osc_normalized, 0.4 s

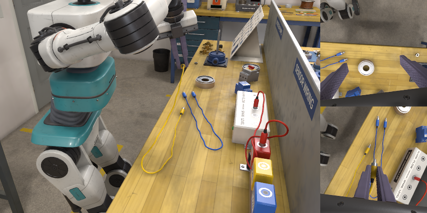R 395 -47 232, 19 26 -95, 96 14 23, 14. L 396 367 284, 0 0 -100, 0 100 0, 128. Base. Camera 382 -936 548, -6 88 -48, 100 7 0

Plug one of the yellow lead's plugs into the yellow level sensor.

[0.183, -0.416, 0.210, -0.348, -0.193, 0.246, 0.99, 0.000, 0.000, 0.000, 0.000, 0.000, 0.000, -1.00, 0.000, 0.000, 0.000]
